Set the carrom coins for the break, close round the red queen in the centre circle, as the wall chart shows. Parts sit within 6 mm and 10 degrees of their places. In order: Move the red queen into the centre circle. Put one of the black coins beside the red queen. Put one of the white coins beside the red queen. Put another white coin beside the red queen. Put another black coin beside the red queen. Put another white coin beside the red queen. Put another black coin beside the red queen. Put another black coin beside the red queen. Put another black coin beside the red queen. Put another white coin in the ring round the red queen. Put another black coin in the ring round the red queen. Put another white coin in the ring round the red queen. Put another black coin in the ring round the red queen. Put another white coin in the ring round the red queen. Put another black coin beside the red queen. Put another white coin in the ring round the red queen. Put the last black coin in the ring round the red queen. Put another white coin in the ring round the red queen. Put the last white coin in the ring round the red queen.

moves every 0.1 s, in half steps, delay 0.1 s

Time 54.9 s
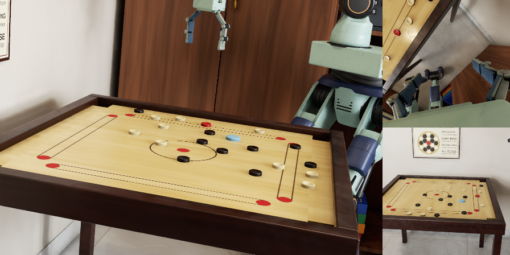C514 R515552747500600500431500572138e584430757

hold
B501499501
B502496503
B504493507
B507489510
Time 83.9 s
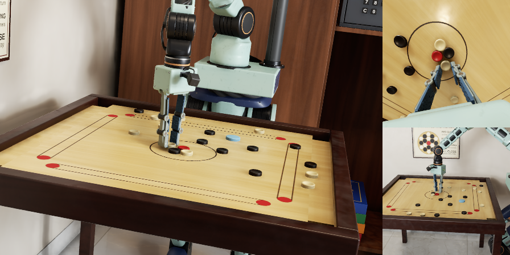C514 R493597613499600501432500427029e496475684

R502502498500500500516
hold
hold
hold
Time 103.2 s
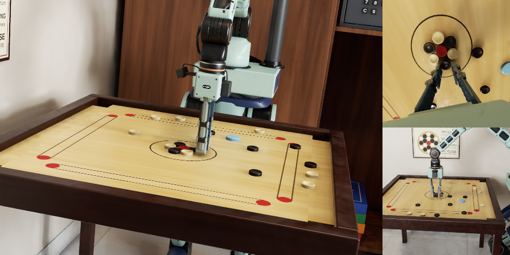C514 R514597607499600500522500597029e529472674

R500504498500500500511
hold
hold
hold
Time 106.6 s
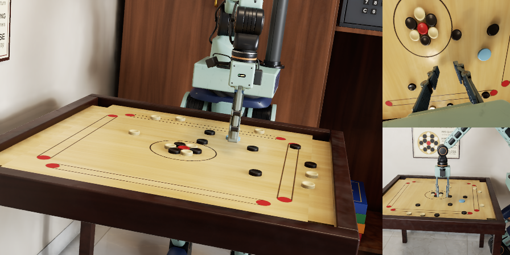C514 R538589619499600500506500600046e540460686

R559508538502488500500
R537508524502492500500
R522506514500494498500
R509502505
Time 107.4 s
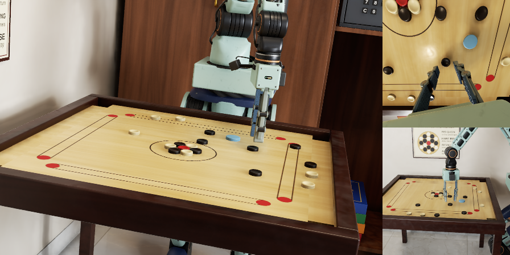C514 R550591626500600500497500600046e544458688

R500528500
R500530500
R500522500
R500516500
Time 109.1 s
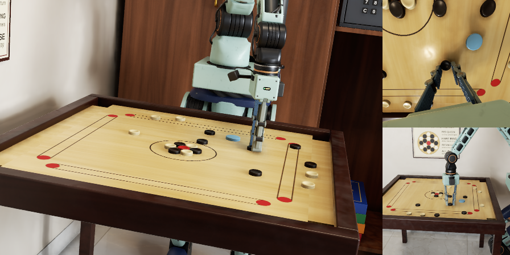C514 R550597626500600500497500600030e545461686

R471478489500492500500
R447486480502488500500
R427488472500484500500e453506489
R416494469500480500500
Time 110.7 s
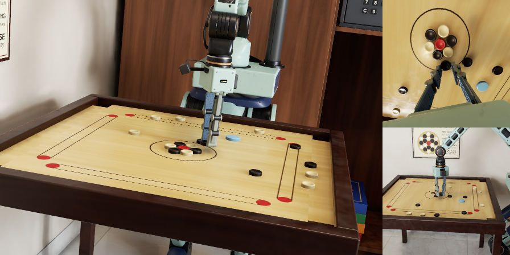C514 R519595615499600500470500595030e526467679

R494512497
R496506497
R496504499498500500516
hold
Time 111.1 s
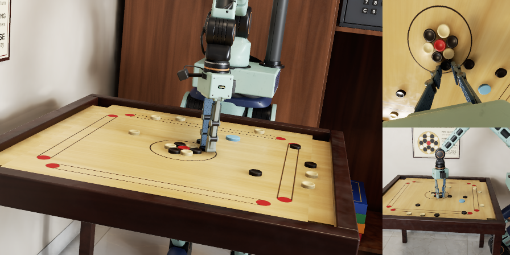C514 R518598614500600500470500595030e525468678

hold
hold
R502496500
R502482500
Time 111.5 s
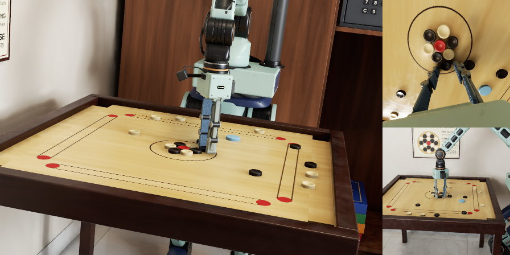C514 R518598615500600500470501595046e525468679

R501470504
R494468525
R488476549
R484484562500502500500
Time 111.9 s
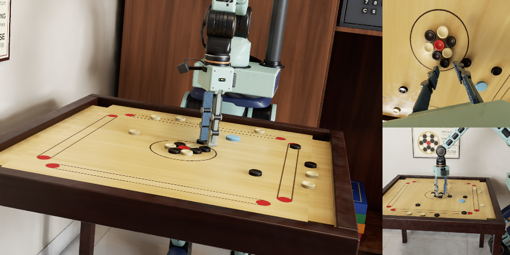C514 R517592618500600499470501595046e525462684

R486492563
R489498547
R493502529
R498502512
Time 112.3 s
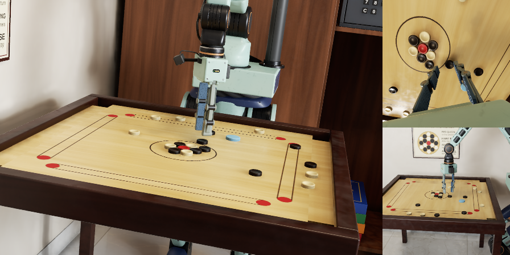C514 R514591630500600499471501596046e524457691

hold
hold
R500514500502500500500
R500526500502498500500
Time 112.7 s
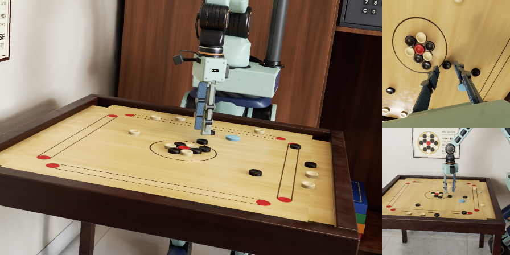C514 R514591631500600500471501596046e524457690

R500530498
R500524498
R500516500
R500508500
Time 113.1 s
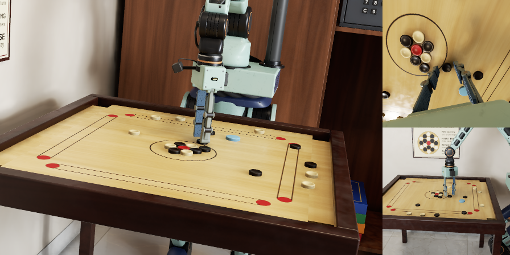C514 R514597631500600500470500595046e524460687

R500504500
R500502500
R500500500500500500480
R500500500
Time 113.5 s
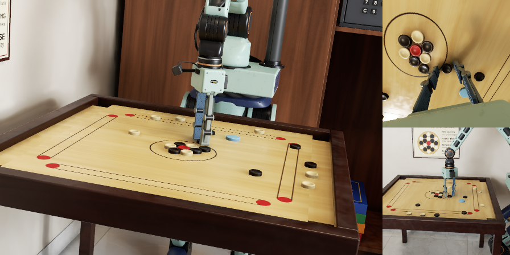C514 R514598631500600500470500595046e524460686

hold
hold
hold
hold
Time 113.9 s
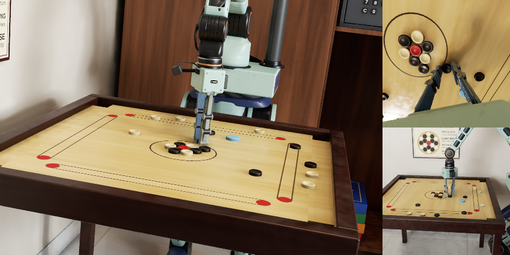C514 R514598631500600500470500595029e524460686

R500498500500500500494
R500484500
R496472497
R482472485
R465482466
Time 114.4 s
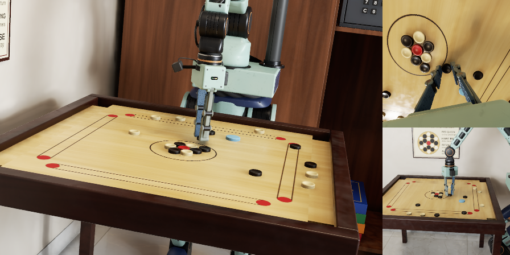C514 R513594630500600500470500595029e524459688

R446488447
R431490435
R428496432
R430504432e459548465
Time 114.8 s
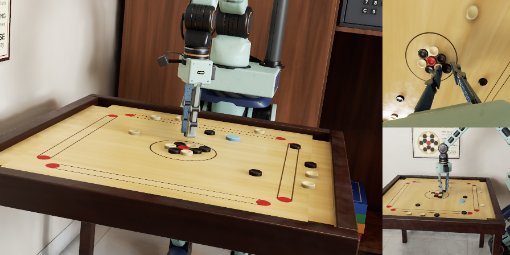C514 R501591618501600501470499595030e517466682

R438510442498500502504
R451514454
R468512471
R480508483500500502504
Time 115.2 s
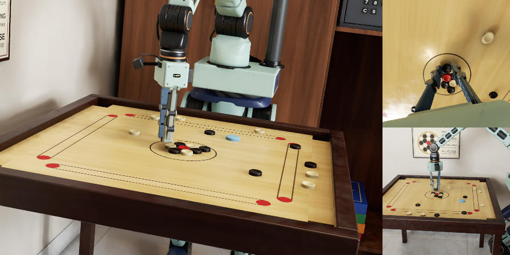C514 R488593606500600501470499595029e511476676

R491502493
hold
R500500500498500500500
hold
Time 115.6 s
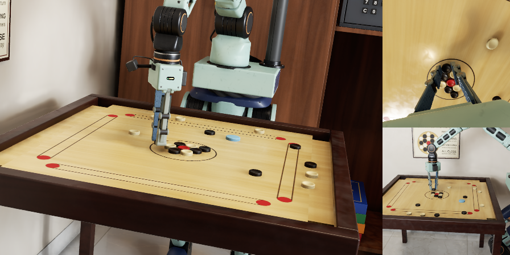C514 R487594605500600501470499595029e510477675

R500500500
hold
hold
R502512500
R504522501502502500500
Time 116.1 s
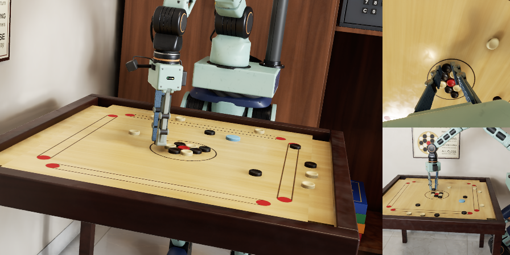C514 R487594605500600500470500595029e510477675

R506520503
R506512501
R504506501
R504504501500500500517
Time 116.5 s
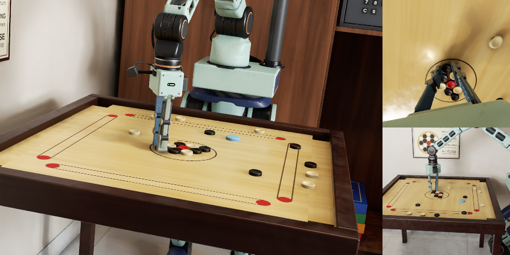C514 R488598605500600501471499596029e511478674

hold
R502502500
hold
R500496500
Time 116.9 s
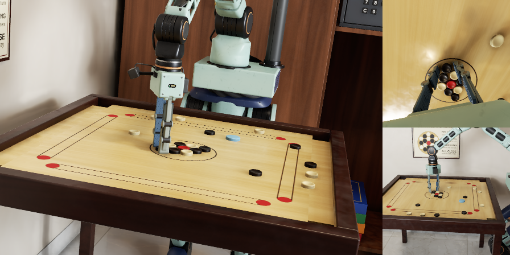C514 R488598605500600501471499596046e511478674

R498482500
R498470502
R490470515498492500500
R481480531500484500500
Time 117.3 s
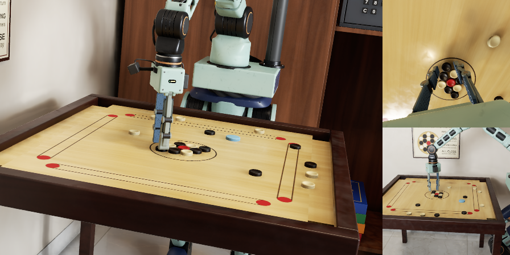C514 R488594606500600501470499595046e511475676

R468482548500478500500
R462484559500472500500
R460486565500470500500
R460492563500468498500
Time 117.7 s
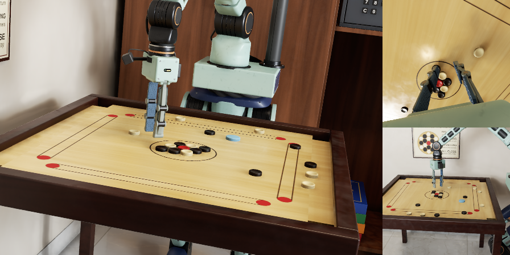C514 R481590617500600500453500588046e506468685

R458498562500468498500
R460502563500470500500
R467504554502474500500
R473506540502480500500
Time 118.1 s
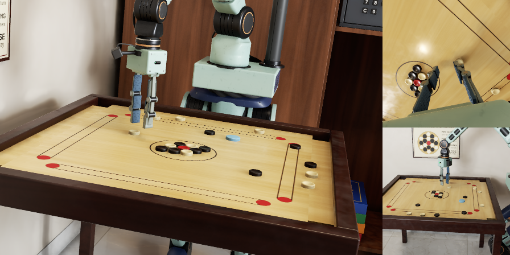C514 R472590631500600500434500575046e501464693

R482508527502488500500
R489504517500492500500
R495502507
hold
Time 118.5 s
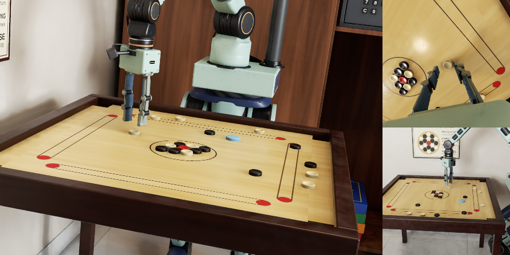C514 R468591636500600500427500568046e499463695

hold
hold
R502514500
R502526500502500500500
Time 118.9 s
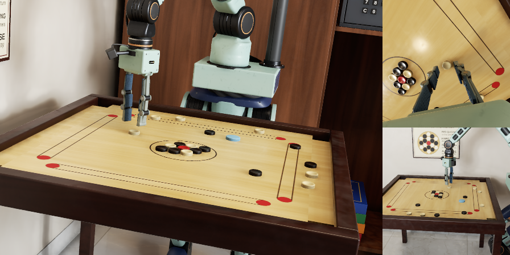C514 R468592636500600500427500568046e499463695

R500528502
R500524500
R500516500
R500510500
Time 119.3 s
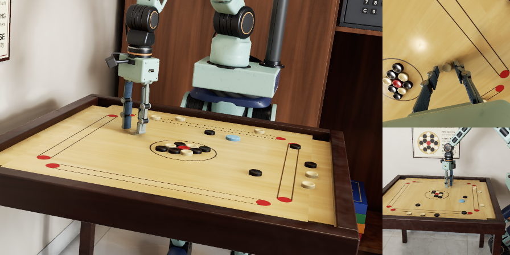C514 R468597636500600501427499568046e497466692

hold
R500502500
R500500500500500500479
hold
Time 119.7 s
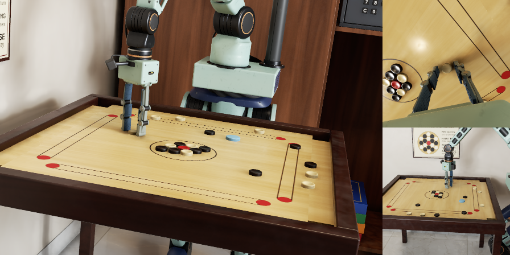C514 R468598636500600501427499568044e497466692

hold
hold
hold
hold
R500498500500500500495
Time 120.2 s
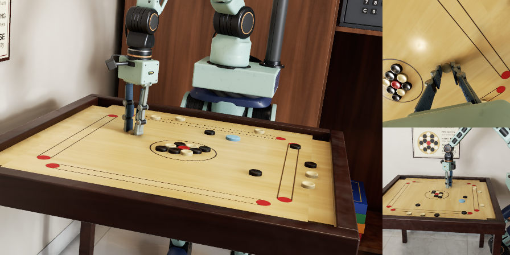C514 R468598636500600501427499568029e497466692

R500486500
R503472496
R513472480500492500500
R523480459500484500500
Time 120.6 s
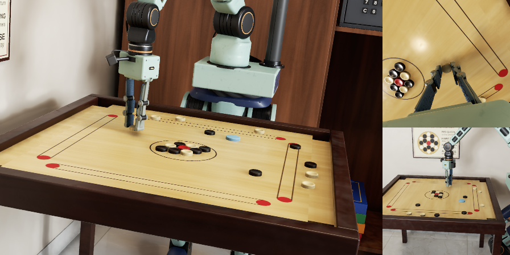C514 R470593635500600500425500567029e499465693

R534486438500478500500
R542486424500472500500
R548492414500468500500
R548498414498468500500e506536460
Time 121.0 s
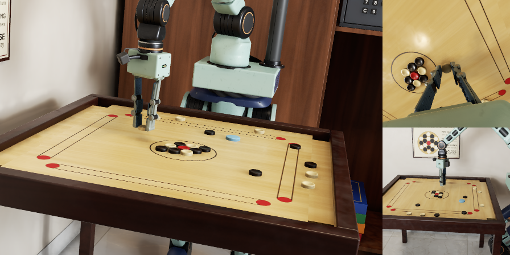C514 R478590619500600501413499550029e501469686

R547504416498470500500e504540460
R545508418498470500500
R539514429498474500500
R531516444498478500500
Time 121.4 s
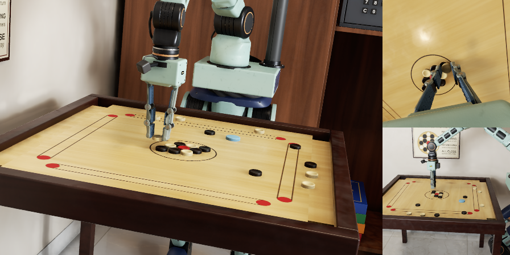C514 R488592601500600501405500530029e503479676

R520512463498486500500
R512508478498492500500
hold
hold
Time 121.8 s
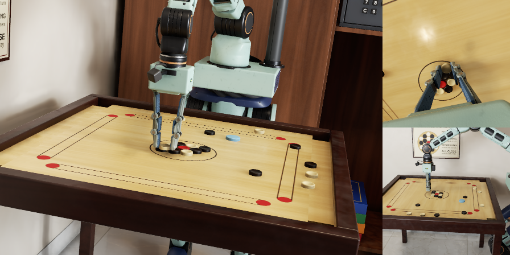C514 R491594596500600500403500522029e504484673

R500500500
hold
R500502500
R500510500
R502520502500500502500
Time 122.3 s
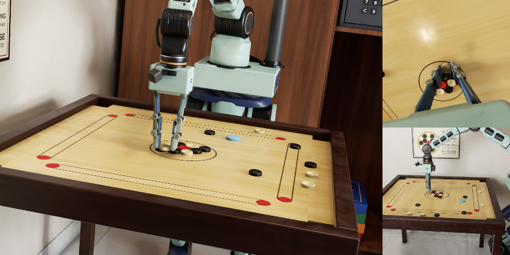C514 R491595596500600500403500522029e504484672

R501520504
R501512504
R501504504
R501502504500500500517
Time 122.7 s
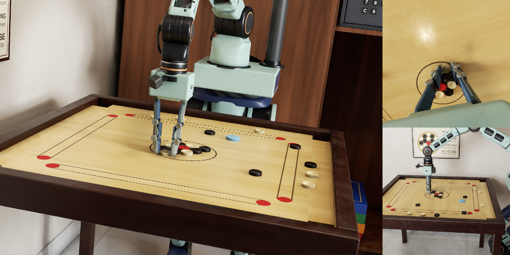C514 R491598597499600500403499522029e504485672

R500502502
hold
hold
R500498500
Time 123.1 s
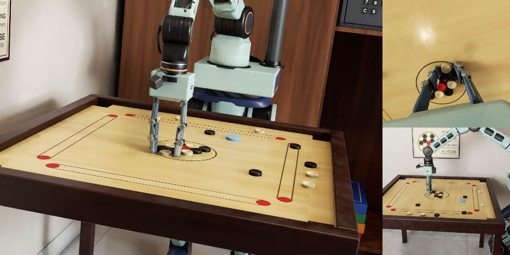C514 R491598597499600500403499522046e504484672

R500484498
R505468497
R522468491
R543476482
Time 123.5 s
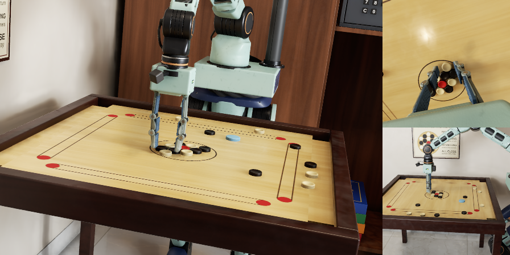C514 R492594596499600500403499523046e505483673

R567480472
R582480466
R589484463
R589488463
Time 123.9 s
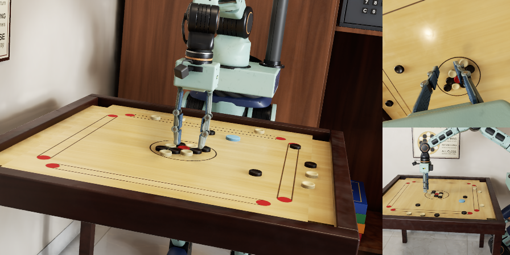C514 R510589589499600500403499522046e515483669

R589492463
R589500463
R589506463
R586510465
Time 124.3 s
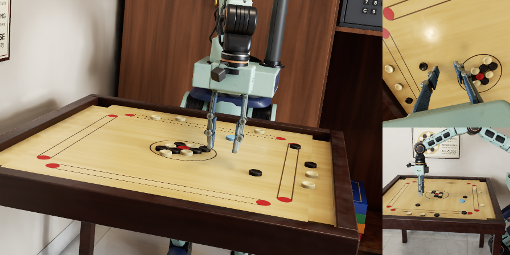C514 R529588581499600500403499522046e526489663

R576510469
R561512475
R539510484
R522508491
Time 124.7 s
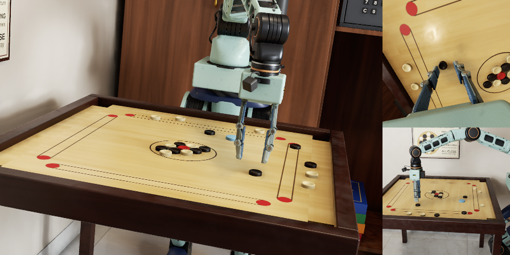C514 R543590575499600500403499522046e534497659

R509504495
R502502498500500498500
R500498500
hold
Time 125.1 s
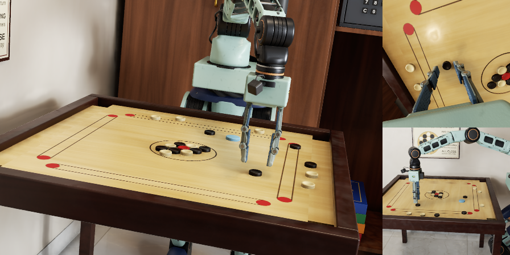C514 R544591574500600500403500523046e534499659

R500500500
hold
R500508500
R500522502
R500530502
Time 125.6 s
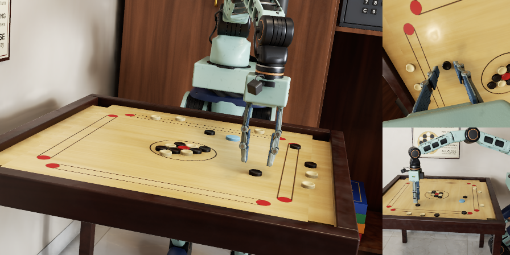C514 R544592575500600500403500523046e534499659

R500528500498500500500
R500520500
R498512500
R500506500
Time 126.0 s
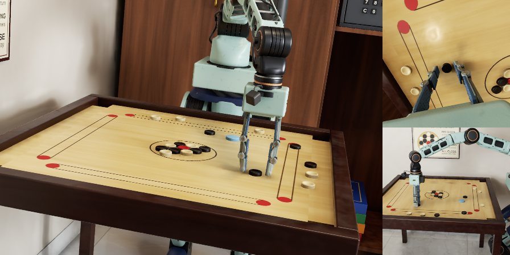C514 R544597575500600500403500523046e534501658

R500502500
hold
R500500500500500500479
hold
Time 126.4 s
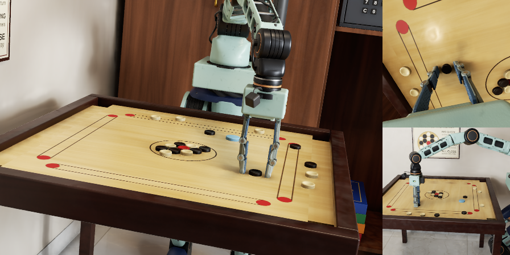C514 R544598575500600499403500523044e534501658

hold
hold
hold
hold
